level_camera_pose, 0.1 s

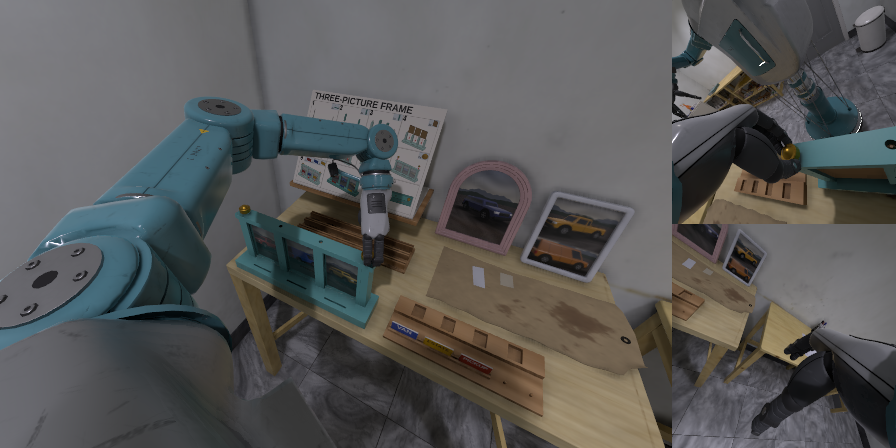R 468 321 -133, 0 100 0, 77 0 64, 96, tips 15 -12 123, 21 106 124, 4 106 125. L 69 413 403, 1 100 0, -5 0 100, 21, tips 17 -29 124, 21 -66 125, 4 -63 125. Base. Head 51 39. Camera 604, 0 63 77, 100 0 0
R617580217500600500577500564096t500500500i500500500m500500500 L517603351501600500495500600021t500500500i500500500m500500500 B500500500 E500500

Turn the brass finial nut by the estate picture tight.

L517603350500600500487500599007t499500500
